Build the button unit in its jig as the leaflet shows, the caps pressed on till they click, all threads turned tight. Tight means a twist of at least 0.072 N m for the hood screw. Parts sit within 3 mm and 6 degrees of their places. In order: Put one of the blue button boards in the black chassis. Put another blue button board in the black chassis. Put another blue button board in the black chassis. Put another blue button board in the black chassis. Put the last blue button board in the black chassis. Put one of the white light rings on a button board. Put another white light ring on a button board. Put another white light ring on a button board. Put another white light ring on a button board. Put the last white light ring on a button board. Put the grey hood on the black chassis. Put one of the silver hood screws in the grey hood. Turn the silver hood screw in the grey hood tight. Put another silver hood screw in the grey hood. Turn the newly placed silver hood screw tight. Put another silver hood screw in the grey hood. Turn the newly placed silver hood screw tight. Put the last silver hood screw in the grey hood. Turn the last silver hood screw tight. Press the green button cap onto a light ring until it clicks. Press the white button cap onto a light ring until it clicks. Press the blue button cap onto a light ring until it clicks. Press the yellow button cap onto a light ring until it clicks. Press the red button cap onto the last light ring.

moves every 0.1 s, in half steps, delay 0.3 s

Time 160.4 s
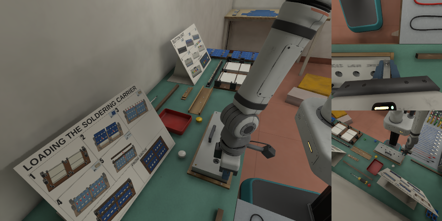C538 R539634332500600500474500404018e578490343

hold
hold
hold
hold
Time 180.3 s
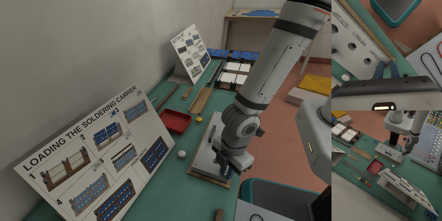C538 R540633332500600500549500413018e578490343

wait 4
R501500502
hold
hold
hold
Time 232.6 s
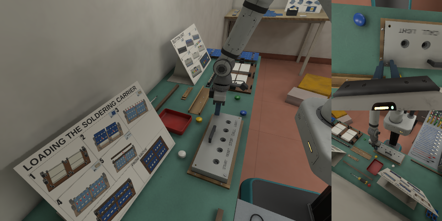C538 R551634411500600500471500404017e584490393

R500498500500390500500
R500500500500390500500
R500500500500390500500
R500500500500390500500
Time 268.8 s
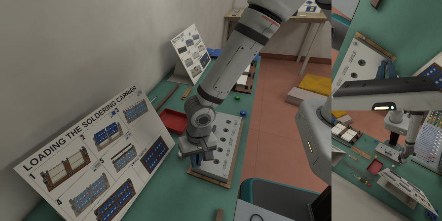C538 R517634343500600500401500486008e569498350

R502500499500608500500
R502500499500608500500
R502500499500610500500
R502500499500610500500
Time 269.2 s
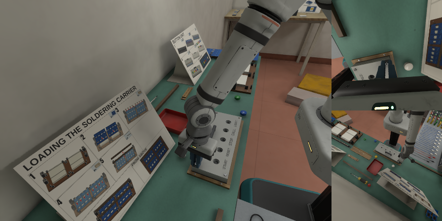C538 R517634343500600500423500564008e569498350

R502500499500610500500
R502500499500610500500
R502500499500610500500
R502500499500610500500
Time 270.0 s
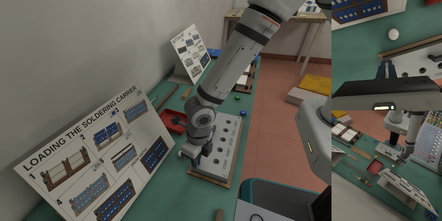C538 R517634343500600500571500570008e569498350

R502498499500610500500
R502500499498610501500
R502500499498610501500
R502500499500610500500
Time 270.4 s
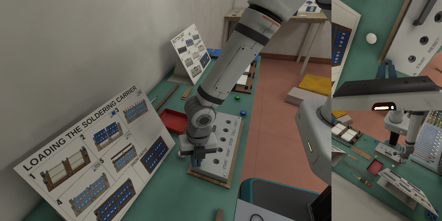C538 R517634343500600501600500495008e569498350

R502498499500602500510
R500498500500568500500
R500498500500532500500
R500500500500512500500
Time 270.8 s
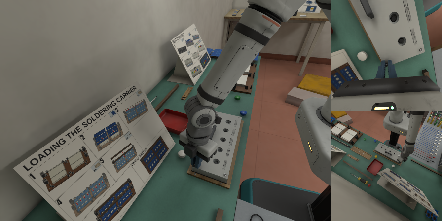C538 R517634343500600500563500423008e569498350

hold
R500500500
hold
hold
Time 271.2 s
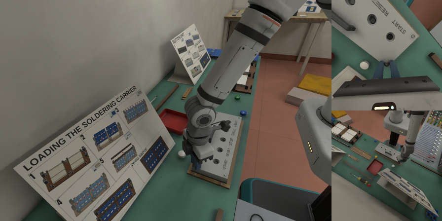C538 R517634343500600501534501406018e569498350

hold
R500500500500454500500
R502500499500406500500
R503498500500390500500
R501498502500390500500
R500500500500392500500
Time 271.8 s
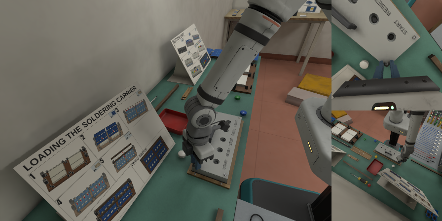C538 R517634343500600500547501412018e569498350

R500500500500392500500
R500500500500390500500
R500500500502390499500
R500500500502390499500
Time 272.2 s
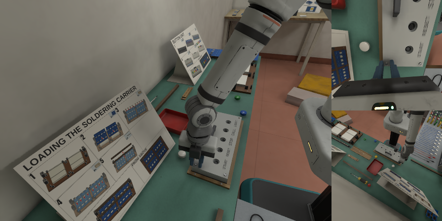C538 R517634343500600500597500475018e569498350

R500498500500390500500
R500498500500390500500
R500500500500390500500
R500500500500390500500
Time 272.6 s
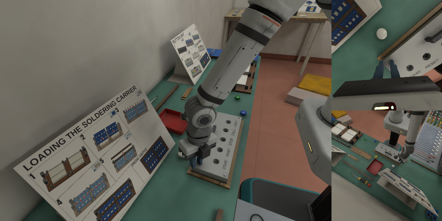C538 R517634343500600500584500555018e569498350

R500500500502390499500
R500498500502390499500
R500500500500390500500
R500500500500392500500
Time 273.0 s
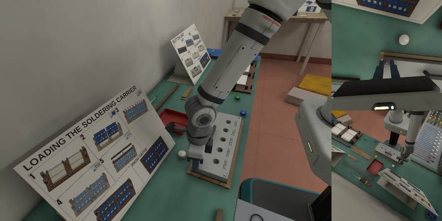C538 R517634343500600500516500599018e569498350

R500500500500392500500
R500500500500390500500
R501500502500390500500
R500498500500390500500
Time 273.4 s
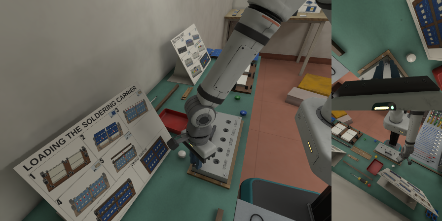C538 R517634343500600500438500578018e569498350

R502498499500390500500
R502500499501390502500
R500500500501390502500
R500498500500390500500
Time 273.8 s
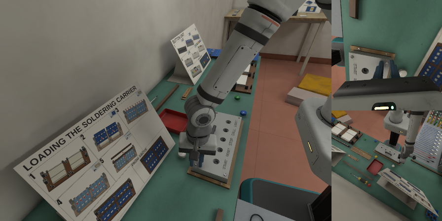C538 R517634343500600500400500506018e569498350

R500500500500390500500
R500500500500392500500
R500500500500398500482
R500500500500430500500
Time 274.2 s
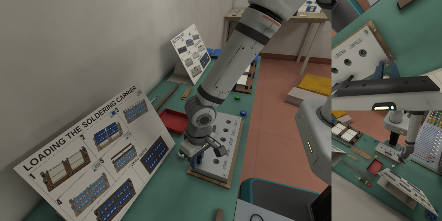C538 R517634343500600500428500430018e569498350

R500500500500468500500
R500498500500490500500
hold
hold
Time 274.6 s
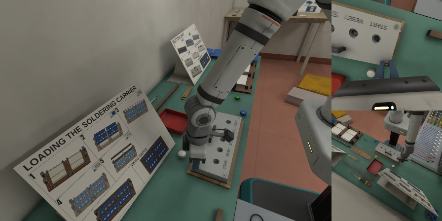C538 R517634343500600500490500400009e569498350

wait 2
R500498500500546500500
R500498500500592500500
R500498500500608500500
R500498500500610500500
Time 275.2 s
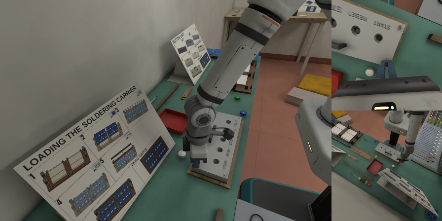C538 R517634343500600500495500400008e569498350

R500498500500610500500
R500498500500610500500
R501498502500610500500
R503498500500610500500
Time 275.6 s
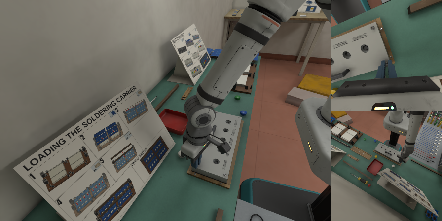C538 R517634343500600500428500431008e569498350

R503500500500610500500
R502500499500610500500
R500498500500610500500
R502498499500610500500
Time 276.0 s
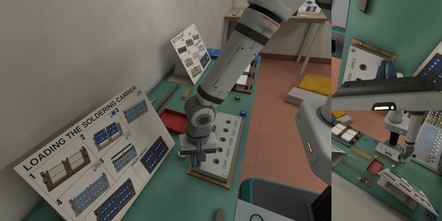C538 R517634343500600500400500507008e569498350

R502498499500608500500
R502500499500608500500
R502500499500610500500
R502498499498610501500
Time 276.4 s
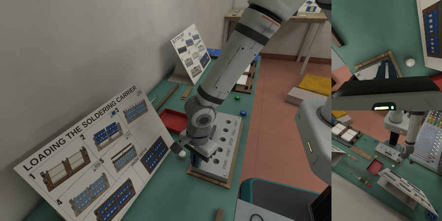C538 R517634343500600500438500579008e569498350

R502498499498610501500
R502500499499610498500
R502500499499610498500
R502498499498610501500
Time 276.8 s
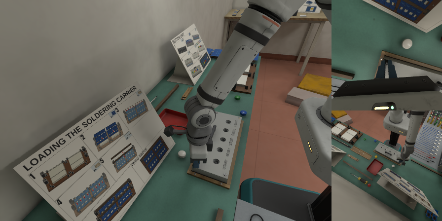C538 R517634343500600500516500599008e569498350

R502498499498610501500
R502500499500610500500
R502500499500610500500
R502498499500608500500
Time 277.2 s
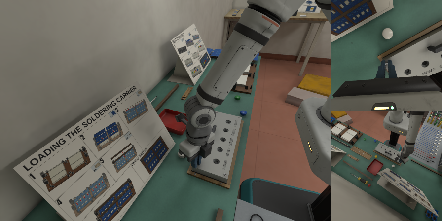C538 R517634343500600500584500554008e569498350

R502498499498608501500
R502498499498610501500
R502498499500610500500
R502498499500604500510
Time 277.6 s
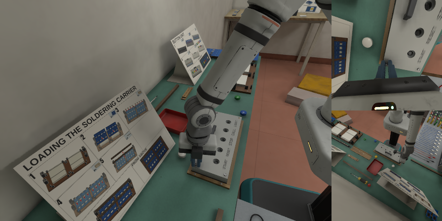C538 R517634343500600501597500474008e569498350

R500498500500570500500
R500500500500532500500
R500500500500510500500
hold
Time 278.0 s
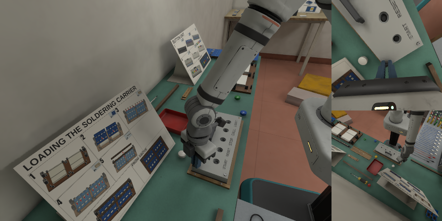C538 R517634343500600500548500412010e569498350

hold
hold
hold
R500500500
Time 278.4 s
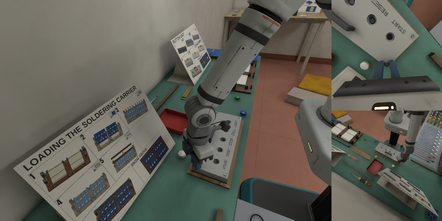C538 R517634343500600500534500406018e569498350

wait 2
R500500500500454500500
R500500500500408500500
R500500500500392500500
R500498500500390500500
R500498500500390500500
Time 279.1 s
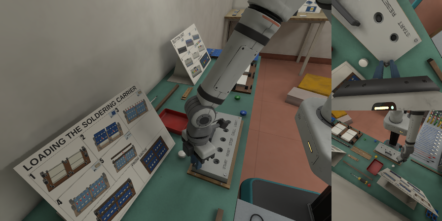C538 R517634343500600500556500417018e569498350

R500500500500390500500
R500500500500390500500
R500500500500392500500
R500498500500392500500
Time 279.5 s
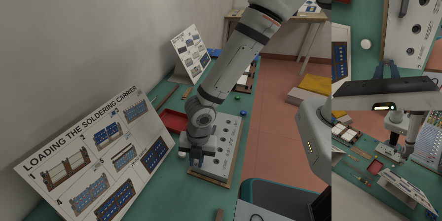C538 R517634343500600500599500485018e569498350

R502500499502390499500
R500500500502390499500
R500500500500390500500
R501498502500390500500
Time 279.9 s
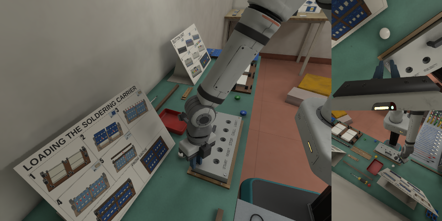C538 R517634343500600500578500563018e569498350

R501498502500390500500
R500500500500390500500
R500500500500392500500
R500500500500392500500
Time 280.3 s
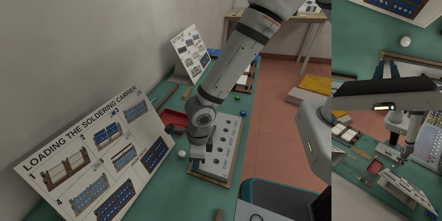C538 R517634343500600500506500600018e569498350

R500500500500390500500
R500500500500390500500
R500498500501390502500
R502498499501390502500
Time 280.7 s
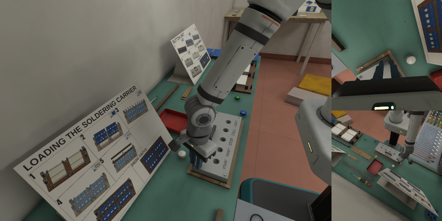C538 R517634343500600500430500572018e569498350

R502500499502390499500
R500500500502390499500
R500500500500392500500
R500498500500392500500
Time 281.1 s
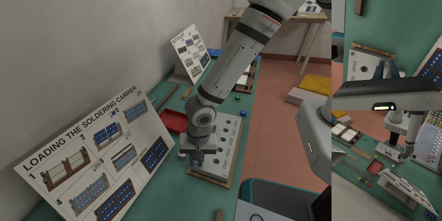C538 R517634343500600500400500497018e569498350

R500498500500390500500
R500500500500390500500
R500500500500398500482
R500500500500432500500
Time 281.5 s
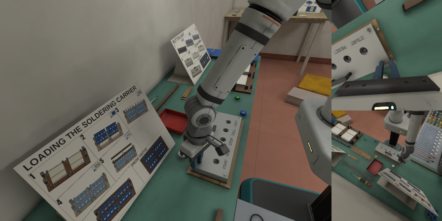C538 R517634343500600500435500424018e569498350

R500500500500468500500
R500500500500488500500
hold
hold
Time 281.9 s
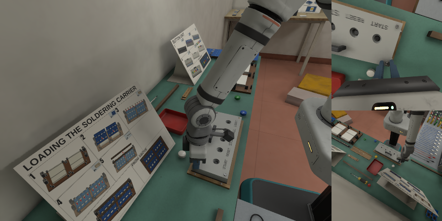C538 R517634343500600500491500400012e569498350

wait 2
R500500500498548501500
R500500500498594501500
R500500500500608500500
R500500500500608500500
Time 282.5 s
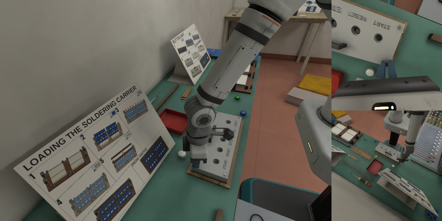C538 R517634343500600500494500400008e569498350

R500500500500608500500
R500500500500610500500
R500500500500610500500
R500500500500610500500
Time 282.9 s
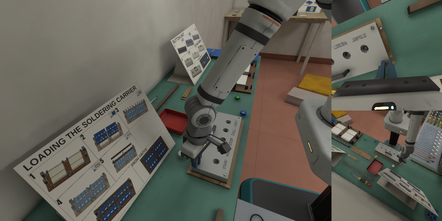C538 R517634343500600500427500432008e569498350

R500500500500608500500
R500500500500608500500
R500500500498610501500
R503500500498610501500
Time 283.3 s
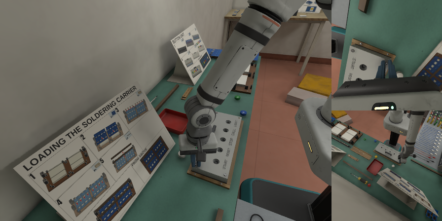C538 R517634343500600500400500508008e569498350

R503500500500610500500
R503500500500610500500
R502500499500610500500
R502500499499608498500
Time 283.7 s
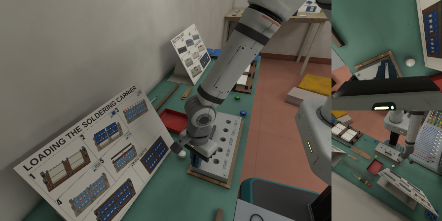C538 R517634343500600500438500579008e569498350

R502500499499608498500
R502500499500610500500
R502500499500610500500
R502500499498610501500
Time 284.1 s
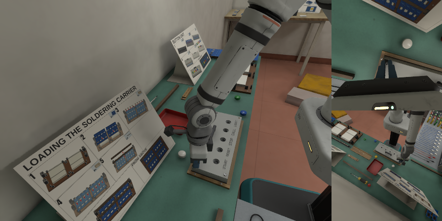C538 R517634343500600500516500599008e569498350

R502500499498610501500
R502500499498608501500
R502500499500608500500
R502500499499610498500
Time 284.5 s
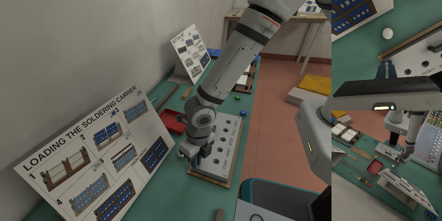C538 R517634343500600501584500554008e569498350

R502500499498610501500
R502500499498610501500
R502500499500610500500
R502500499500602500510
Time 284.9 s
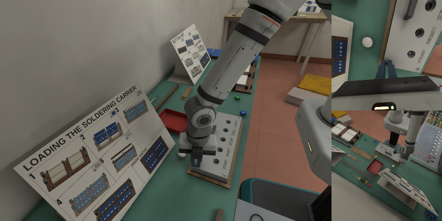C538 R517634343500600500597500475008e569498350

R500500500500568500509
R500500500500532500500
hold
hold
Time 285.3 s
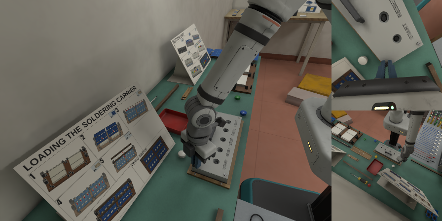C538 R517634343500600500548500412008e569498350

R500498500500500500500
hold
hold
hold
R500500500500454500500
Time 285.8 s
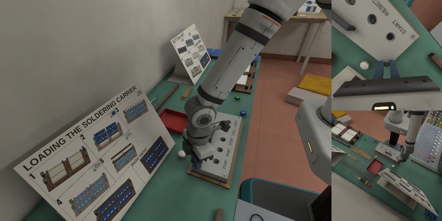C538 R517634343500600500535500406017e569498350

R500500500500408500500
R500500500500392500500
R502500499500390500500
R502500499500390500500
R500500500500390500500
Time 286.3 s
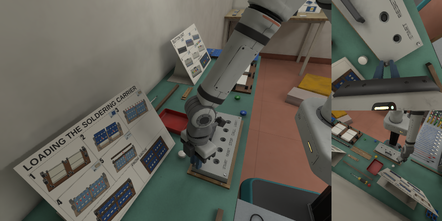C538 R517634343500600500564500423017e569498350

R500500500500390500500
R500500500502392499500
R500498500502392499500
R500498500500390500500
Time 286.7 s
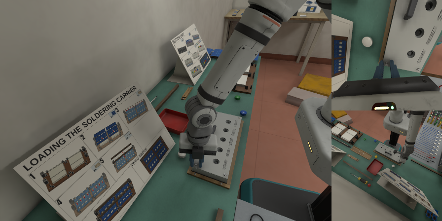C538 R517634343500600500600500496017e569498350

R500500500500390500500
R500500500500390500500
R500500500500390500500
R501500502500390500500
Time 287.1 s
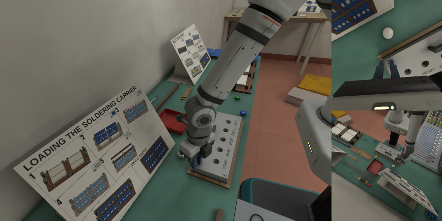C538 R517634343500600500570500571017e569498350

R501500502502392499500
R500500500502392499500
R499498498500390500500
R500498500500390500500
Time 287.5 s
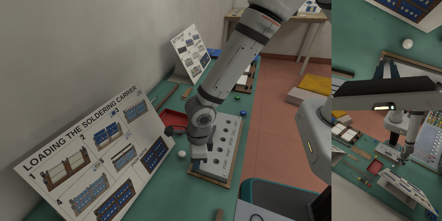C538 R517634343500600500495500600017e569498350

R501500502500390500500
R500500500500390500500
R500500500500390500500
R502500499500392500500
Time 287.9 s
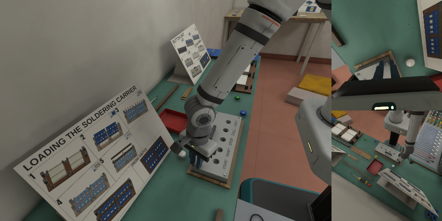C538 R517634343500600500423500564017e569498350

R502500499500392500500
R500500500501390502500
R500498500501390502500
R500498500500390500500
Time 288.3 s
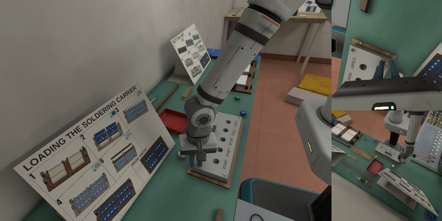C538 R517634343500600500401500486017e569498350

R500500500500390500500
R500500500500398500483
R500500500500432500500
R500500500500468500500
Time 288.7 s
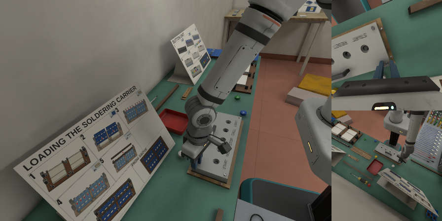C538 R517634343500600500444500417017e569498350

hold
R500500500500498500500
hold
hold
